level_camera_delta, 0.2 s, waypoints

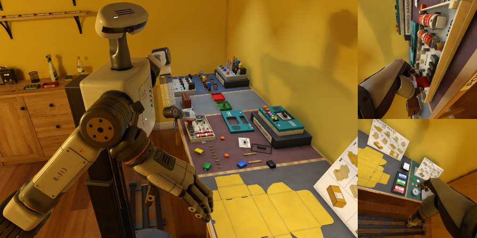R -24 400 377, 0 100 0, 99 0 -15, 96, tips 15 -12 123, 21 106 124, 4 106 125, -13 107 122, -28 104 102. L 31 838 1499, 4 68 74, -100 7 0, 15, tips 15 -26 124, 15 -67 125, 6 -45 64, -10 -43 56, -22 -42 51. Base. Camera 891, -2 48 88, 100 5 0

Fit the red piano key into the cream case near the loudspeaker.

R500500500 L500505500500500500486t501492498i501508498m500500500r500500501l500500501 B500500500
